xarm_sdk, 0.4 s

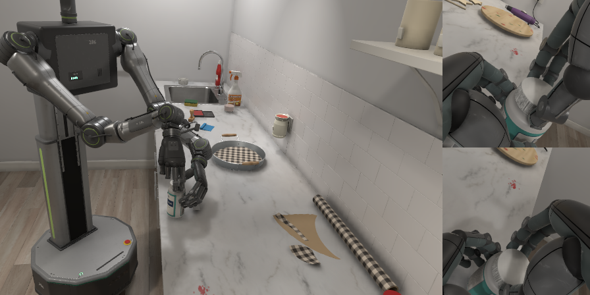R 782 -114 1044, 1 0 -100, 70 -71 1, 43, tips 16 24 148, 29 84 150, 7 85 149, -12 51 67, -26 50 60. L 784 -111 988, -23 -83 -50, -96 26 0, 56, tips 18 -16 148, 25 -90 149, 5 -91 149, -15 -86 145, -33 -87 130. Camera 1440 -909 1667, -48 78 -42, 83 55 8
right.set_servo_cartesian([781.8, -113.5, 1043.8, 179.6, -0.5, 44.7])
right.set_gripper_position(318)
right.move_thumb(15.9, 24.0, 148.1)
right.move_index(29.2, 84.3, 149.5)
right.move_middle(7.3, 84.6, 148.9)
right.move_ring(-12.3, 51.4, 66.7)
right.move_little(-26.1, 49.5, 60.3)
left.set_servo_cartesian([784.2, -110.6, 987.9, 179.8, -59.8, -105.1])
left.set_gripper_position(419)
left.move_thumb(17.7, -16.1, 148.2)
left.move_index(25.1, -89.6, 149.4)
left.move_middle(5.1, -90.7, 149.2)
left.move_ring(-14.6, -86.0, 144.8)
left.move_little(-33.2, -87.0, 129.7)

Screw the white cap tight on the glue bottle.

right.set_servo_cartesian([779.9, -112.8, 1045.2, 179.8, 0.1, 38.6])
right.set_gripper_position(206)
right.move_thumb(24.6, 64.8, 135.0)
right.move_index(25.2, 61.6, 142.6)
right.move_middle(6.6, 64.8, 142.2)
right.move_ring(-12.6, 51.7, 66.6)
right.move_little(-25.1, 48.7, 60.8)
left.set_servo_cartesian([784.4, -112.2, 987.9, 180.0, -60.3, -104.9])
left.set_gripper_position(308)
left.move_thumb(19.3, -58.6, 137.2)
left.move_index(24.2, -67.0, 144.2)
left.move_middle(5.5, -76.9, 145.2)
left.move_ring(-14.7, -81.5, 144.3)
left.move_little(-33.1, -86.9, 129.7)
